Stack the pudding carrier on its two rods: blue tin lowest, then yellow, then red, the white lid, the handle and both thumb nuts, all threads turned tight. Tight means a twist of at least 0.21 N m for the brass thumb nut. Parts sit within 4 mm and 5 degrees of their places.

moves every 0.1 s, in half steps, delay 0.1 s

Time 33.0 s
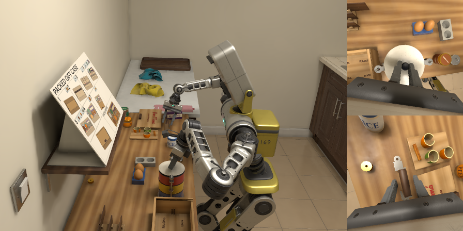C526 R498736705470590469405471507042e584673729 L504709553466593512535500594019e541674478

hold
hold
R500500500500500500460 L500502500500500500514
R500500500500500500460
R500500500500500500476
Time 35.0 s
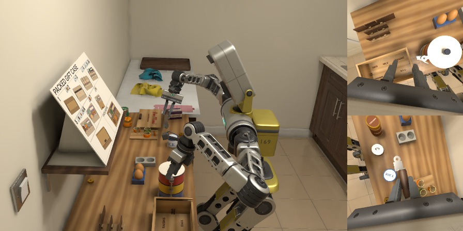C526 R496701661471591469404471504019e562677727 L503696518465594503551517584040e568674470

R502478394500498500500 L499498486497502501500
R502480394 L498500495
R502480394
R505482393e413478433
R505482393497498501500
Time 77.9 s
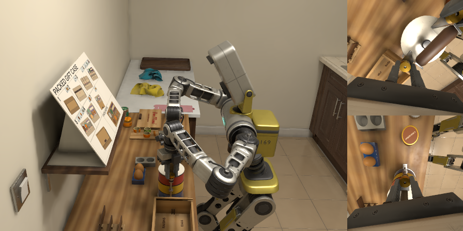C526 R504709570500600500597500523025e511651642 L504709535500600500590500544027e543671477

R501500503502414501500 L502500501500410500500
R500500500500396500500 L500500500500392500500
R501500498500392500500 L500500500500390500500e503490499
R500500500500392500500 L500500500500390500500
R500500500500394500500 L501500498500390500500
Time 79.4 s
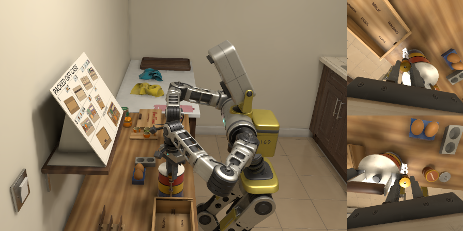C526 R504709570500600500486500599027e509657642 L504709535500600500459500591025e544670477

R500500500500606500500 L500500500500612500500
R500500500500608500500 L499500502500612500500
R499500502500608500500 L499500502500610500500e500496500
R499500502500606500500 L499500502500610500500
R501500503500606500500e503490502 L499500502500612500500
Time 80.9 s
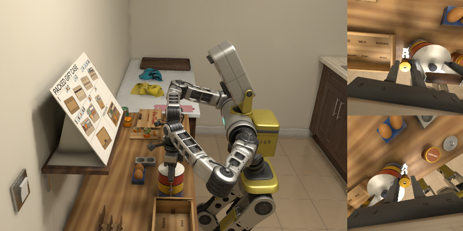C526 R504709570500600500531500595031e510656642 L504709535500600500505500600030e544671477

R498500499500392500500 L500500500500388500500
R500500500500392500500 L500500500500390500500e503494499
R500500500500400500500 L500500500500398500500
R500500500500438500500 L500500500500436500500
L500500500500476500500
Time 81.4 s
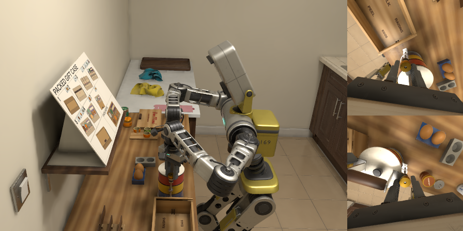C526 R504709570500600500438500579031e509660642 L504709535500600500418500558030e544670477

hold
R500500500500500500500
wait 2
R500500500499546502489 L500500500500548500490
R500500500499590502500 L500500500500594500500
R500500500500606500500 L500500500500610500500e499496502
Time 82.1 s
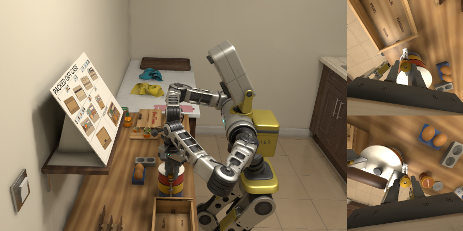C526 R504709570500600500449500586026e509660642 L504709535500600500426500567027e544670477

R502500501500606500500 L500500500500610500500
R502500501500606500500 L500500500500610500493
R502500501501608498500 L500500500500612500504
R502500501498608499500 L499500502500612500500
R502500501498606499500 L499500502500610500500
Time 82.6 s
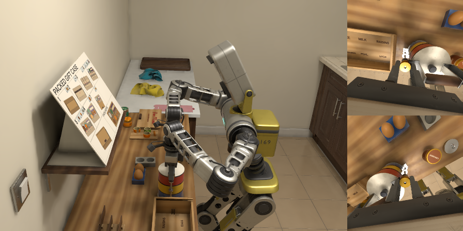C526 R504709570499600500545500589025e510655642 L504709535500600500521500598027e544670477

R502500501500606500500 L502500501500610500500
R500500500500600500500 L502500501500604500500e504496497
R500500500500562500500 L502500501500564500500
R502500501500518500510 L502500501500516500510
R502500501500476500505 L502500501500464500504
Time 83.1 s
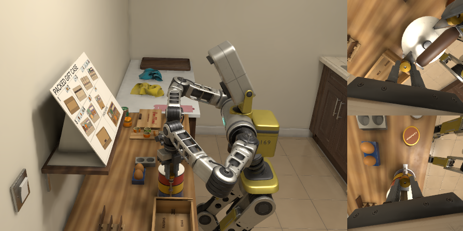C526 R504709570499600500597500524025e511652642 L504709535500600500589500545027e543671477

R502500501500446500500 L502500501500422500500
R497500501500434500500 L500500500500402500500
R497500501500432500500 L500500500500400500500
R500500500500432500500 L500500500500402500500
R501500498500432500500 L500500500500402500500
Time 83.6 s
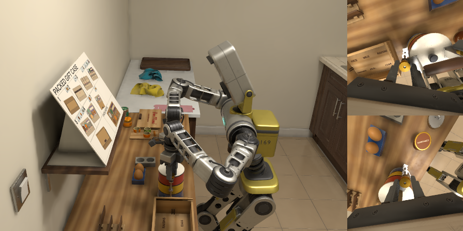C526 R504709570499600500577500564030e510654642 L504709535500600500543500590031e543671477

R500500500500432500500 L500500500500400500500
R500500500500432500500 L500500500500400500500
R500500500500434500500 L500500500500400500500e503492499
R500500500500434500500 L500500500500402500500
R500500500500432500500 L500500500500402500500
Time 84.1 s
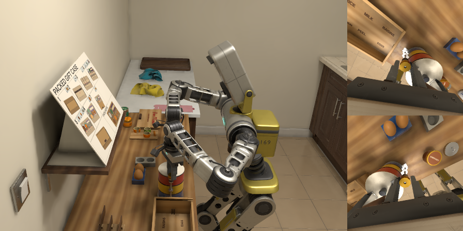C526 R504709570500600500523500597030e509657642 L504709535500600500452500588031e544670477

R500500500502432501500 L500500500500400500500
R500500500502432501500 L500500500500400500500
R500500500500432500500 L500500500500402500500e502490501
R500500500500434500500 L500500500500402500500
R500500500500438500500 L500500500500408500500
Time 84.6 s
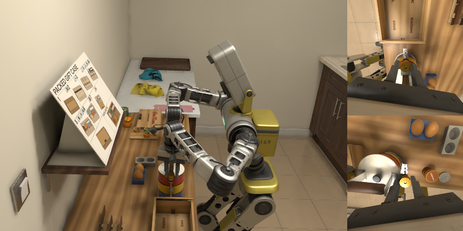C526 R504709570499600500460500592030e509659642 L504709535500600500401500514031e544669477

R500500500500460500500 L500500500501442498500
R500500500500494500490 L500500500501488498489
R500500500500544500500 L500500500500542500500
R500500500500586500500 L502500501500586500500
R500500500500606500500 L500500500500606500500
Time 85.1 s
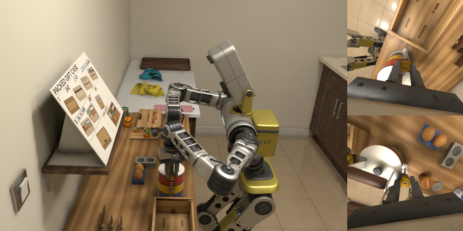C526 R504709570499600500454500589027e509659642 L504709535500600500400500492025e544669477

R500500500500610500500 L500500500500610500500
R500500500500610500493 L500500500500610500500e500498500
R500500500500610500500 L500500500500610500500
R500500500499610502504 L500500500500610500500
R499500502499610502504 L502500501500612500500
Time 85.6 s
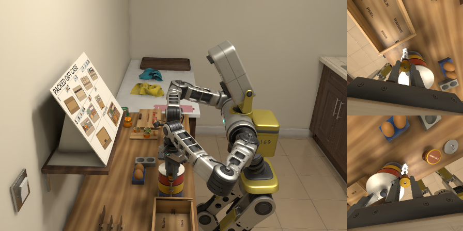C526 R504709570500600500543500590026e510656642 L504709535500600500433500574025e544669477

R497500501500612500500 L503500499500614500500
R497500498500604500500 L503500499500604500500
R495500497499566502500 L502500501501566498500
L498500503
R497500498497504501500
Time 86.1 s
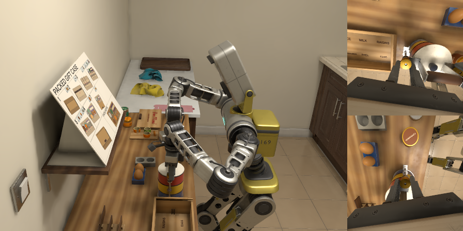C526 R505709570500600501597500524026e511651642 L504709535501600500516500599025e544671477

hold
hold
L498500503502500501500
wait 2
R496500500499508502500 L498500503502512501500
R497500498499520502500 L498500503502526501500
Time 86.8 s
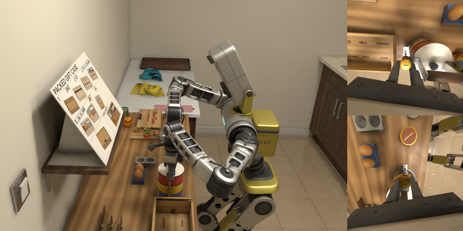C526 R505709570500600500598500521025e511651642 L504709535501600500519500598025e544671477

R497500498500526500500e513468493 L499500502500530500500e503494502
R497500498500526500500e532434488 L501500503500530500500
R496500500499518502500e528444491 L503500504501520498500
hold
hold
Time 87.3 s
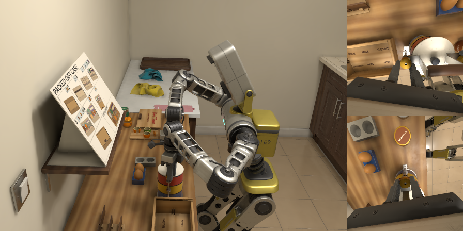C526 R505709570500600500600500505026e516642640 L504709534500600499539501592026e544670477

hold
R500500500500500500500 L500500500500500500500
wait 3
R499500502500500500510 L499500502500500500510
R499500502500500500505 L499500502500500500505
hold
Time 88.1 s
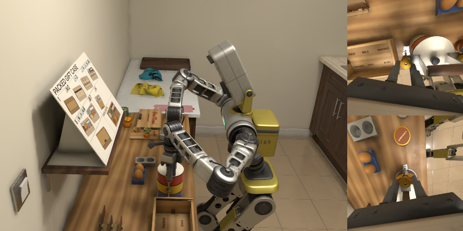C526 R505709570500600500600500504036e516641640 L504709534500600499539501592036e544670477

hold
R500490500 L501490498
R498466499499502502500 L503464499502502501500
R501440503499500502500 L502446485501504503500
R514420512499494502500 L498450446496508507500
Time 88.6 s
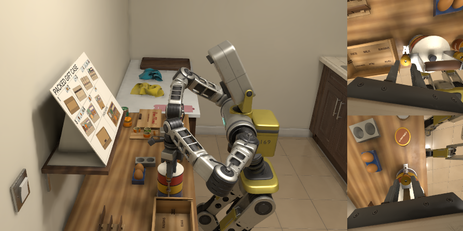C526 R505702571499600500600501504031e517638641 L504702533499600500540501592030e544669477

R527414526499488502509 L495464410492514510510
R546424541499482502500 L493478393491516511500
R554438551496478503500 L493486393490516513500
R557450554496476503500 L494490396489514512500
R551462549498480503500 L495492410491512509500
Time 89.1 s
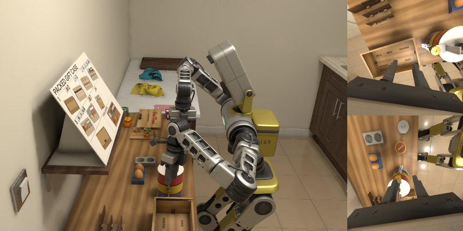C526 R515684580497600497598503518040e522630652 L502696509489599494551511585040e558671472

R536476534499486502500 L497494436494508506500
R521488521500490500500 L497496464495506504500
R509496509 L497500485
hold
hold
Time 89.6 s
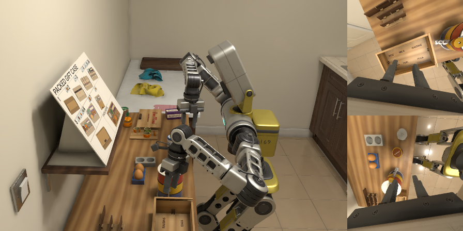C526 R522679587496600496596505528040e525627661 L502695496485598490555517582040e567673470

hold
R500500500
hold
hold
hold
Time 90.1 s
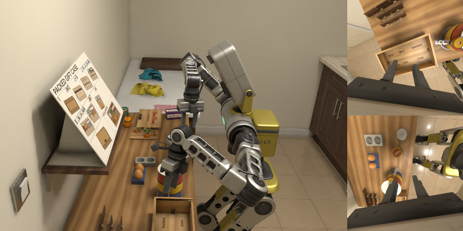C526 R522679587496600496596505528040e525627661 L502695496485598490555517582040e567673470

hold
hold
hold
hold
hold
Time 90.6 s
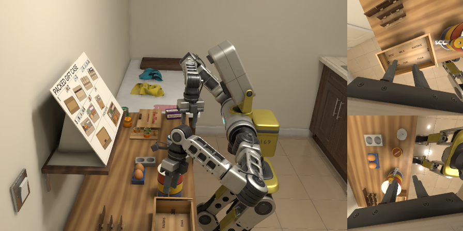C526 R522679587496600496596505528040e525627661 L502695496485598490555517582040e567673470

done
